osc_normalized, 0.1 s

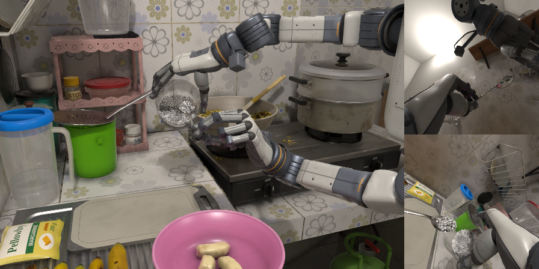R 512 -254 251, 18 -36 -92, 89 -35 31, 96, tips 14 -10 123, 22 105 124, 4 98 126, -13 96 122, -28 97 106. L 516 -80 235, 100 -9 -3, -5 -25 -97, 0, tips 15 -40 125, 23 -54 125, 6 -53 125, -10 -43 56, -22 -41 51. Camera 686 485 455, -28 -89 -35, -96 30 0

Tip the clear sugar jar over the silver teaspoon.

[0.005, -0.045, -0.018, 0.060, -0.074, -0.054, -0.68, 0.000, 0.000, 0.000, 0.000, 0.000, 0.000, 0.000, 0.000, 0.000, 0.000, 0.000, 0.000, 0.000, 0.000, 0.000, 0.000, 0.000, 0.000, 0.000, 0.000, 0.000, 1.00, 0.000, 0.000, 0.000, 0.000, 0.000, 0.000, 0.000, 0.000, 0.000, 0.000, 0.000, 0.000, 0.000, 0.000, 0.000]
